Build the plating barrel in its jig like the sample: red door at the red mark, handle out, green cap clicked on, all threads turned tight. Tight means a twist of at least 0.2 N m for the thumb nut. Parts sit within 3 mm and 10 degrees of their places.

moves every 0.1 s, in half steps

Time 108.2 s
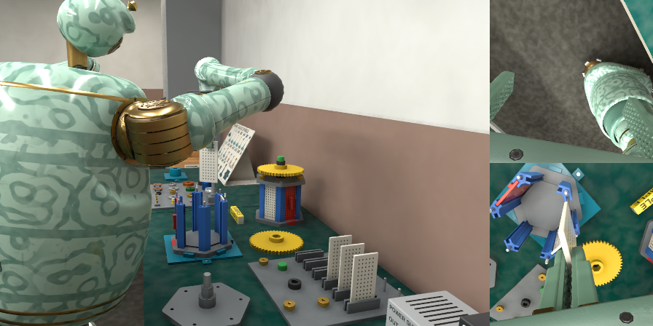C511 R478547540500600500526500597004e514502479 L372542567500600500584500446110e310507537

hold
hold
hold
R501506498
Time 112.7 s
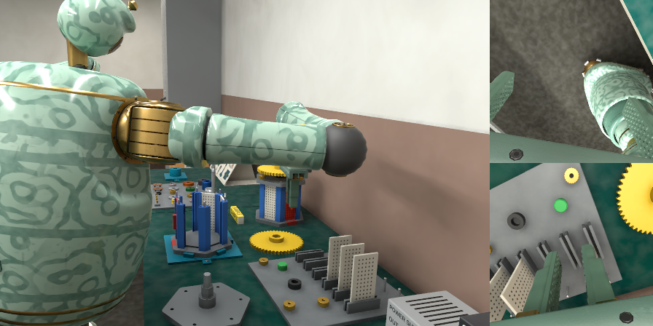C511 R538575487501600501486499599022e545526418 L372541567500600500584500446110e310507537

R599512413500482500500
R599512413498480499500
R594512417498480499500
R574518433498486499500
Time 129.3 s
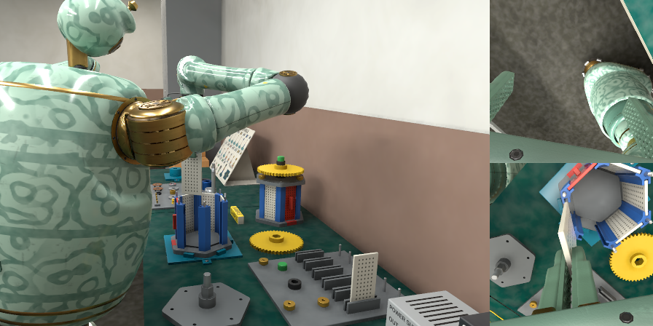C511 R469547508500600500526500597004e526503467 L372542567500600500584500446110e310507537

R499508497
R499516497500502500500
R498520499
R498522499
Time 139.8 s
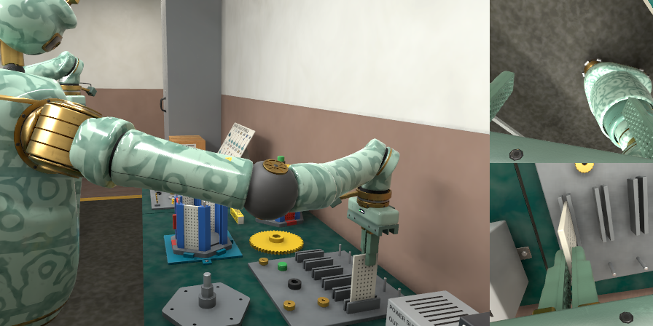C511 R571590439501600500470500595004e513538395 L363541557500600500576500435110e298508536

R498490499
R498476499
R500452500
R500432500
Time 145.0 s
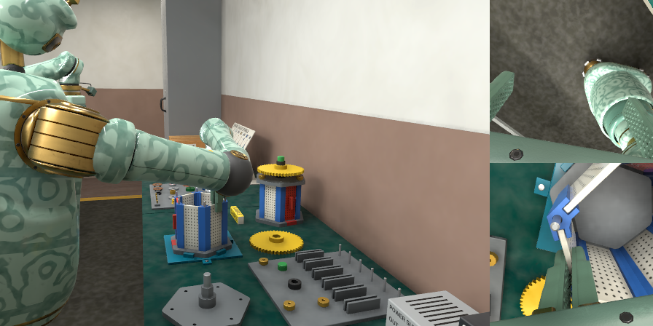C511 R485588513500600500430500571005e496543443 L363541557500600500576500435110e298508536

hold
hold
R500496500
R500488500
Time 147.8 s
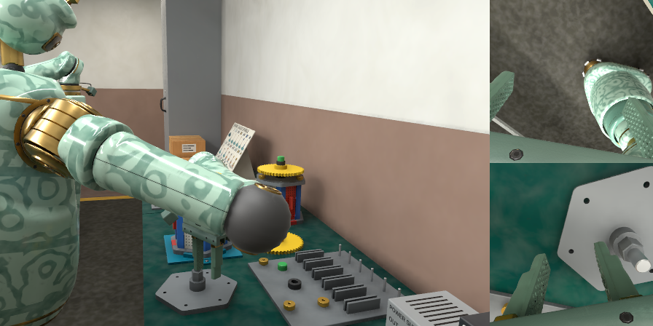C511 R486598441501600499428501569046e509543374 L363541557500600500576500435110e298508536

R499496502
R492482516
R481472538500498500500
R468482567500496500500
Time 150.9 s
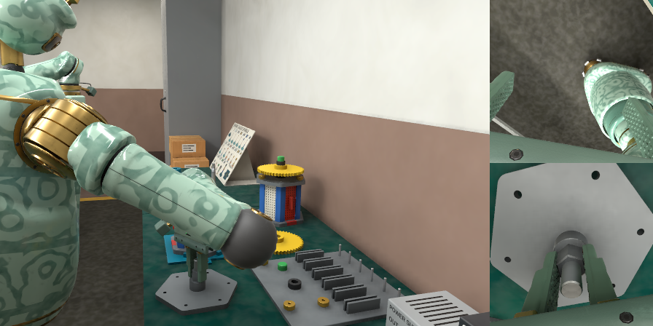C511 R478611458501600499426501567024e506558393 L363542557500600500576500435110e298508536

R500464500
R499432506500498500500
R497404517500496500500
R494388532500492500500
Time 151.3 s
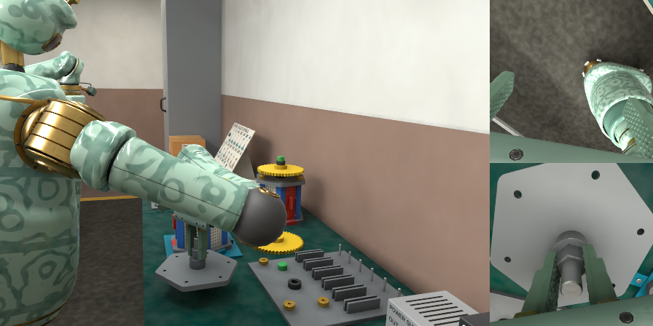C511 R478598460501600499425501566024e510550397 L363541557500600500576500435110e298508536

R493382545503490499500
R494382555503490499500
R494386560500488500500
R492402570500484500500
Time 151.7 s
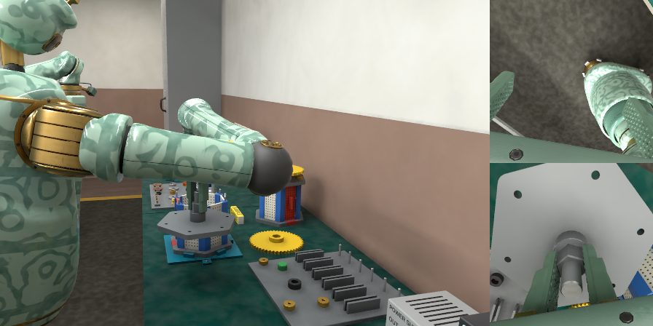C511 R477570473500600499419500558024e513533412 L363541557500600500576500435110e298508536

R489422583503482499500
R487448598503480499500e471478593
R488468610501478498500
R486484621501476498500
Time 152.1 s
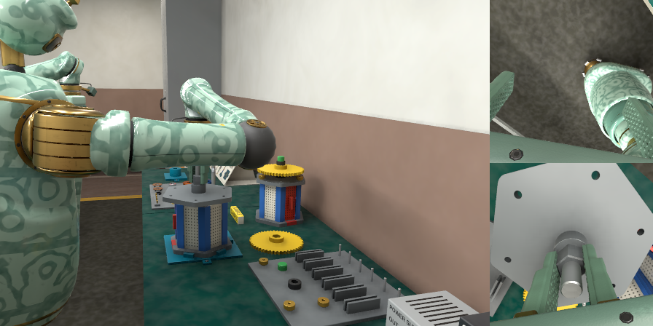C511 R474561496500600499411500545024e507526432 L363542557500600500576500435110e298508536

R486492625503474499500
R484496622503474499500
R487500609503478499500
R491508572503486499500
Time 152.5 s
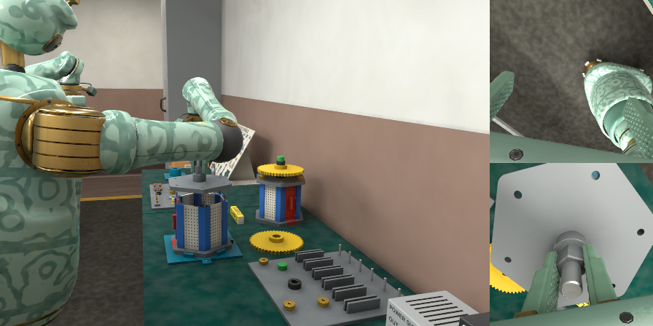C511 R472561521499600499404500528024e491528453 L363542557500600500576500435110e298508536

R496516533503494499500
R500510507
R501502498
hold
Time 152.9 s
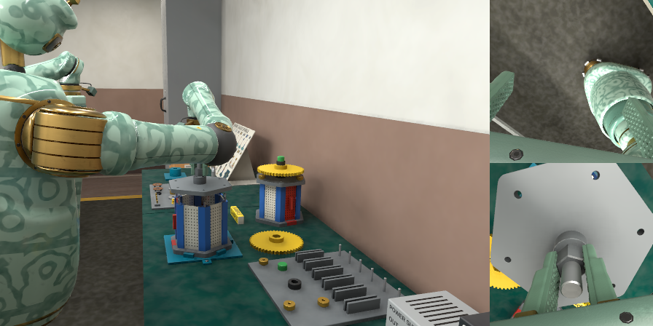C511 R472564523500600500404500527024e487530456 L363541557500600500576500435110e298508536

hold
R500502500
R502506501500498500500
R502508501
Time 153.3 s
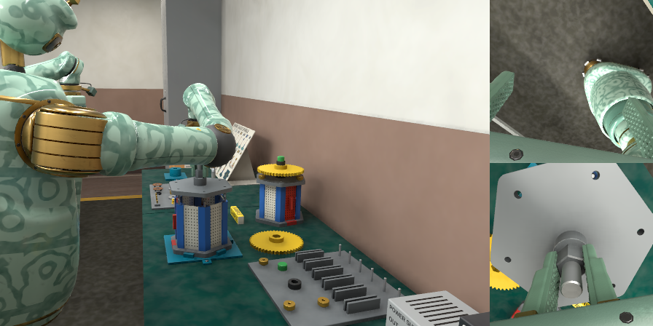C511 R472565523500600500403500526024e487531456 L363542557500600500576500435110e298508536

R500510500
R498514499
R498514499
R500514500
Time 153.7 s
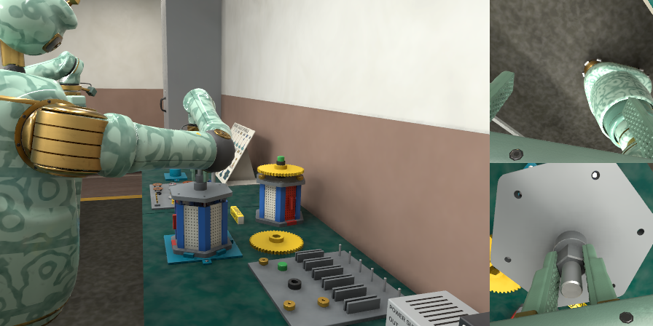C511 R472569523500600500403500526024e486534456 L363542557500600500576500435110e298508536

R498516499
R498516499e494522499
R498514499e494520499
hold
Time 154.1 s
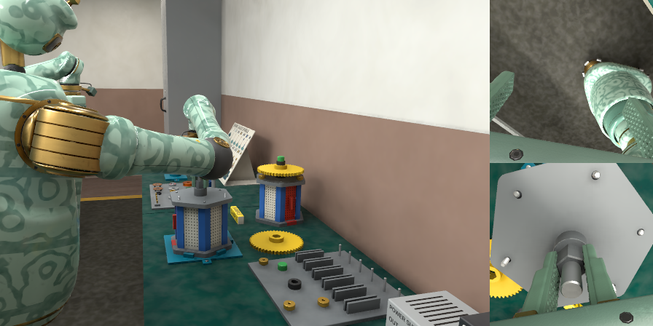C511 R472573524500600500403500526024e485538456 L363541557500600500576500435110e298508536

R498498499
hold
hold
R501502498500500500511
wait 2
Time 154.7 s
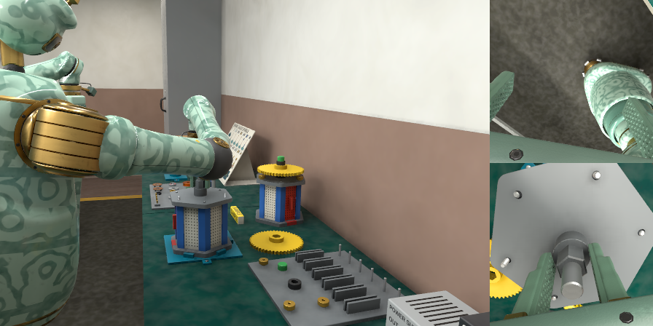C511 R472573523500600500403500526035e485538456 L363542557500600500576500435110e298508536

hold
R498492499
R498484499
R498466499
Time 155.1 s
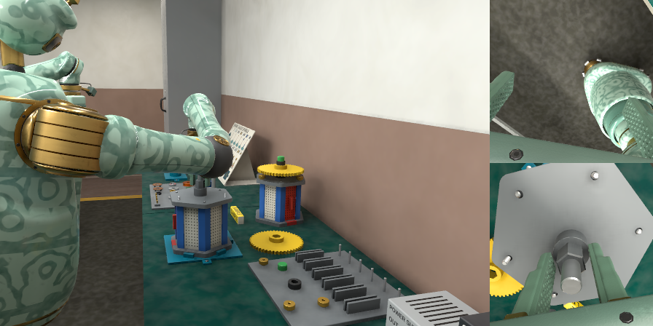C511 R472571523500600500403500526035e486537456 L363542557500600500576500435110e298508536

R500444500
R508434491500502500500
R523438474500506500500
R546458453500514500505
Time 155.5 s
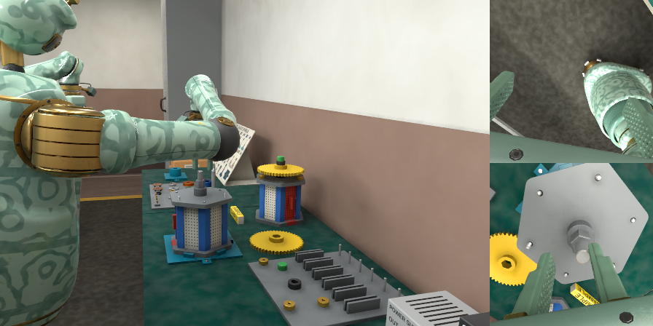C511 R475558520500600500404500529035e489527455 L363542557500600500576500435110e298508536

R568486432500522500500
R579516417500526500500
R581536414499526502500
R581550414499526502500
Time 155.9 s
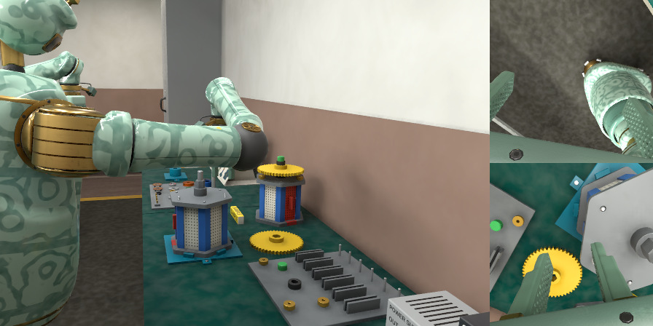C511 R492562502500600501412500547040e504528438 L363542557500600500576500435110e298508536

R580556416497526501500
R579558417497526501500
R580558416500526500500
R579558417500526500500
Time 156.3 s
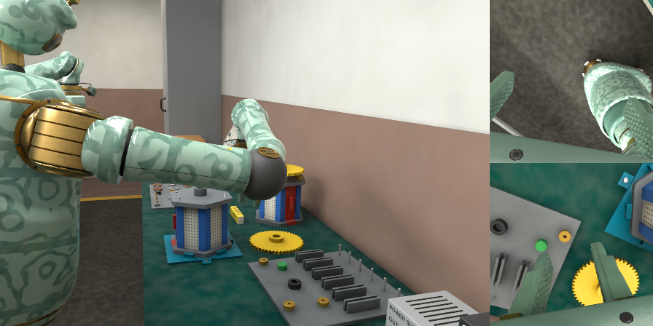C511 R510575484500600501423500563040e511537417 L363542557500600500576500435110e298508536

R579558417498526499500
R579558417498526499500
R578556416500524500500
R578556416500524500500
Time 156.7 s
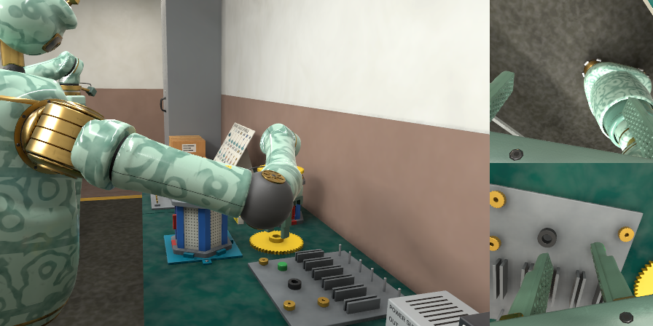C511 R527588465500600500436500577040e512543398 L363541557500600500576500435110e298508536

R579558417500526500500e491522435
R578556419500526500500
R578556419498526499500
R566552431499522497500
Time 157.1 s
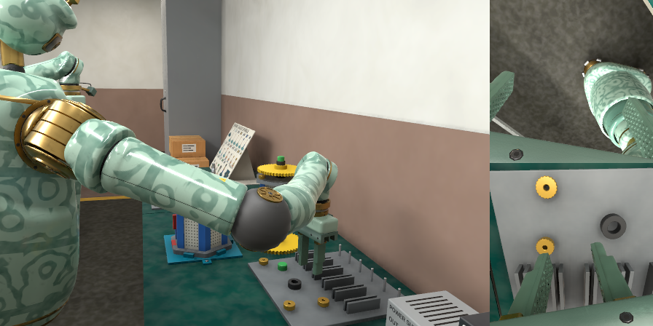C511 R544600447500600499452501588040e510547385 L363541557500600500576500435110e298508536

R548548449501514498500
R528534470501508498500
R510516487
hold
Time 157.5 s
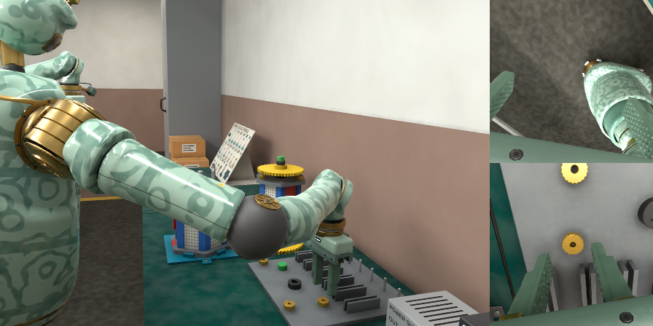C511 R549607441501600500457501590040e509549382 L363541557500600500576500435110e298508536

hold
R499498502
hold
R499498502
R498498503
hold
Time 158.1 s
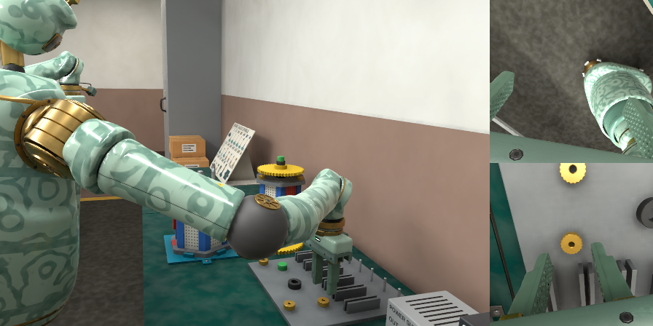C511 R549606442501600500457501590040e509549382 L363541557500600500576500435110e298508536

R500500500
hold
hold
R499510497
R499522497499500502500
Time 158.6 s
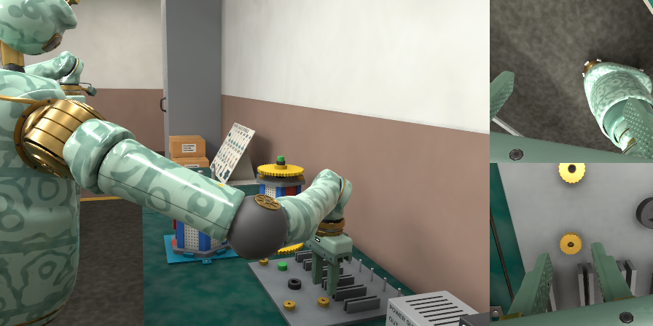C511 R549607442501600500457501590040e509549382 L363541557500600500576500435110e298508536

R501530498
R500532500
R498530499
R498526499
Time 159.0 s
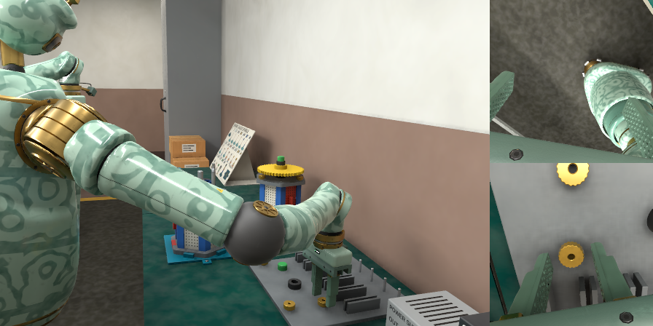C511 R549614442500600499457501590040e508552384 L363541557500600500576500435110e298508536

R500514500
hold
hold
R500498500500500500460
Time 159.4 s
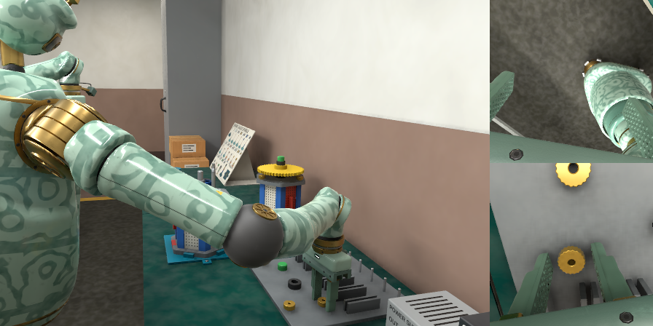C511 R549616442500600499457501590039e508553384 L363541557500600500576500435110e298508536

hold
hold
R498500499
hold
hold
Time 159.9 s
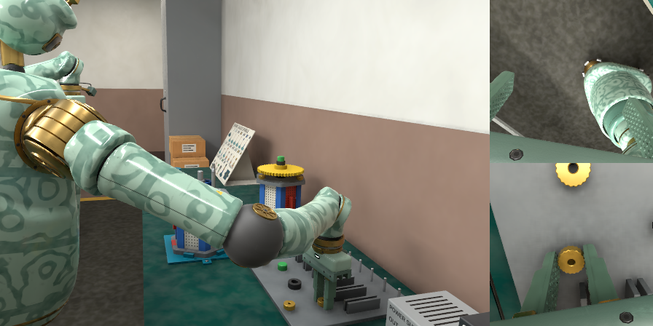C511 R549616442500600499457501590025e508553384 L363541557500600500576500435110e298508536

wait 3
R499500497
hold
hold
R501500498
hold
R501498498
R498484499
R496466502500498500500
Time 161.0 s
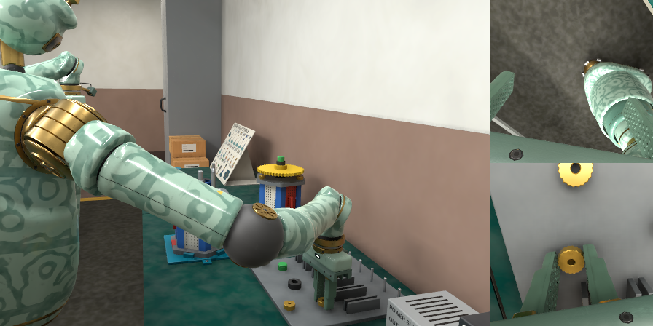C511 R549615441500600499457501590025e508552384 L363542557500600500576500435110e298508536

R486444515500490500500
R473432533502476501500
R452436559501458503500
R436444580499446502500
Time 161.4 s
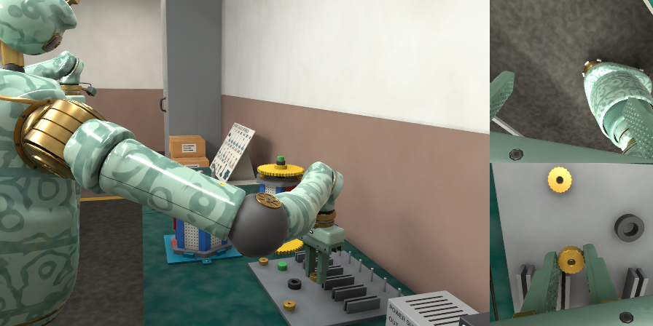C511 R543602449500600500441500581025e510549386 L363541557500600500576500435110e298508536

R430448591500438500500
R428450594500436500500
R427450591500438500500
R427450591500438500500
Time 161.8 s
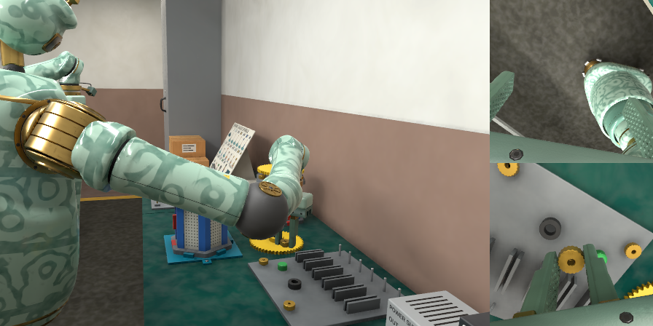C511 R528591469500600499411500545025e511548401 L363541557500600500576500435110e298508536

R427450591502438501500
R427450591502438501500
R427448591500438500500
R427448591500438500500
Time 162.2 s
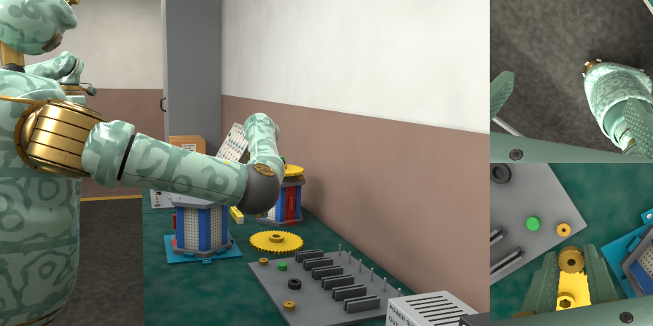C511 R512581490499600499400499499025e508544422 L363541557500600500576500435110e298508536

R427450591502436501500
R428454590502438501500
R429460588502440501500e440484597
R435472582503444499500
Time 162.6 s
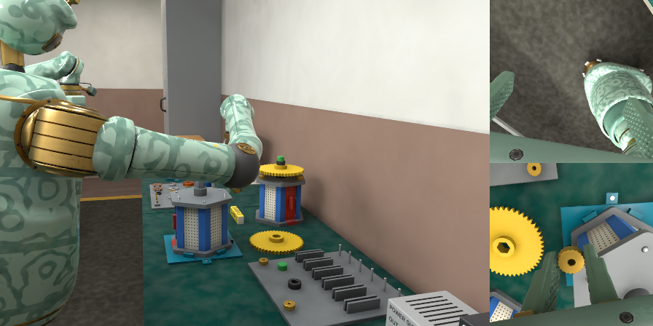C511 R497571510498600498412498453025e498538443 L363541557500600500576500435110e298508536

R456494555501462498500
R481510523501484498500
R497510505502496501500
hold
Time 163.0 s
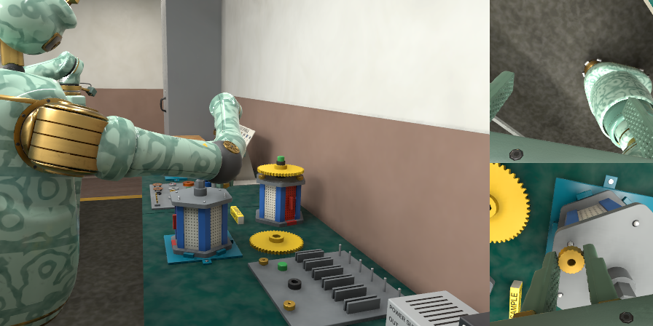C511 R491571518499600499422498437025e490539451 L363542557500600500576500435110e298508536

hold
hold
R500504500501500498500
R500510500
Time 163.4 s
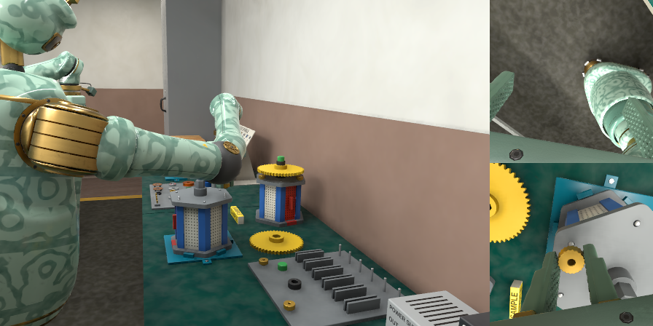C511 R491572518499600499422499437025e490540451 L363541557500600500576500435110e298508536

R498514499
R498514499
R500516500
R500516500
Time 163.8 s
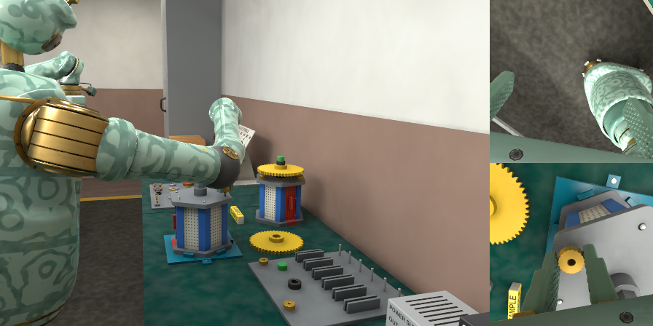C511 R491575518499600499422499437025e490542451 L363541557500600500576500435110e298508536

R498514499
R500510500
R500506500
hold
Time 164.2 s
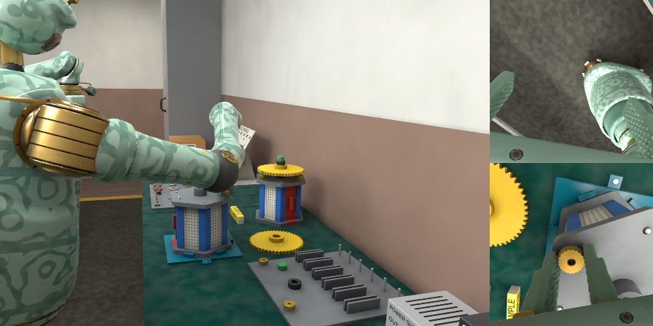C511 R491578518500600499422499437025e489544451 L363541557500600500576500435110e298508536

hold
R498502499501550498500
R498500499501598498500
R498500499500614500500
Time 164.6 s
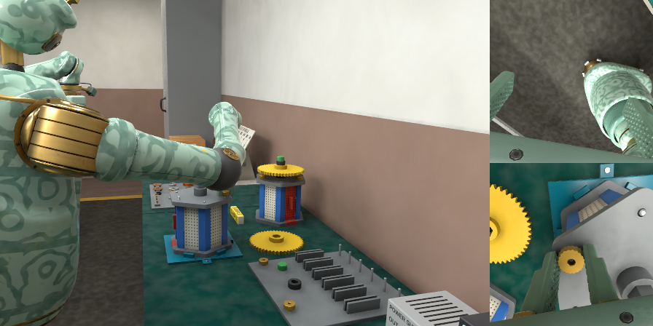C511 R491577518500600499405500469025e491542450 L363542557500600500576500435110e298508536

R498500499500616500500
R498500499500616500500
R498500499500616500500
R497500501500616500500
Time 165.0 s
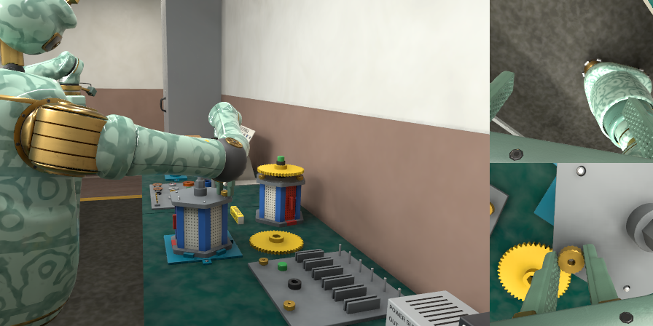C511 R491577519500600499416500554025e493537449 L363541557500600500576500435110e298508536

R497500501500614500500
R499500502502614501500
R499500502502616501500e506486499
R499500502500616500500
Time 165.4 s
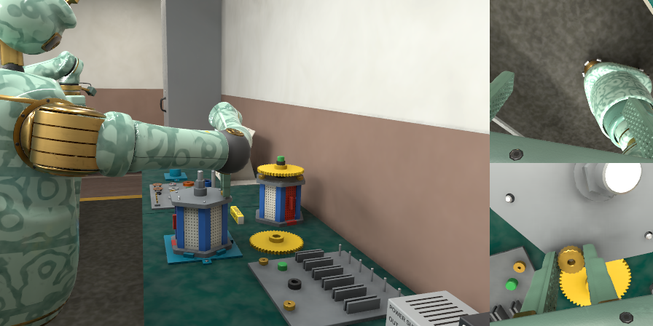C511 R491577519500600500488500599025e495532448 L363541557500600500576500435110e298508536

R499500502500616500500
R499500502501616498500
R499500502501614498500
R501500503502614501500
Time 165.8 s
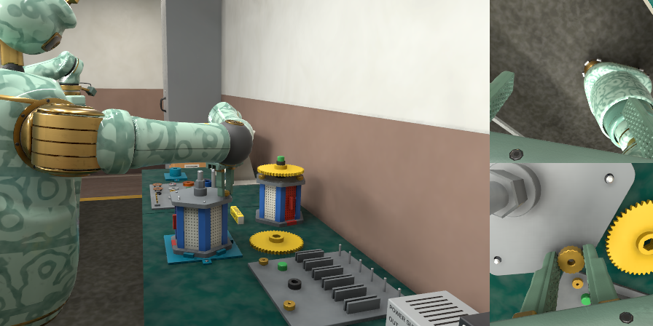C511 R491577519500600500569500572025e496528448 L363541557500600500576500435110e298508536

R501498503502614501500
R502498501501616498500
R502498501501616498500
R502498501503616499500
